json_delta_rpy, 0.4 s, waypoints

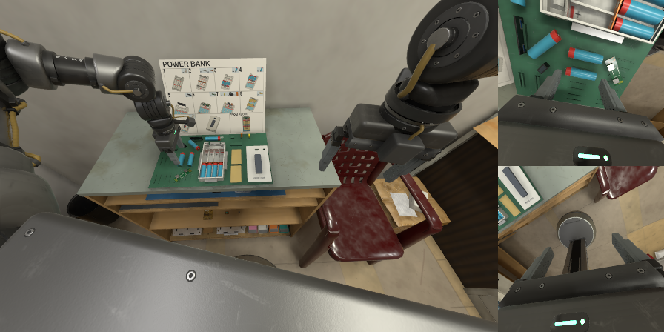R 337 -146 1171, 0 0 -100, 0 -100 0, 110. L 467 366 939, 0 0 -100, -97 -25 0, 71. Base. Camera 121 15 1431, 57 12 -81, 21 -98 0

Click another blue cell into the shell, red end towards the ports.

{"right": {"position": {"x": -0.1, "y": -0.1, "z": 0.0}}, "left": {"position": {"x": -0.8, "y": -0.1, "z": -21.6}}}
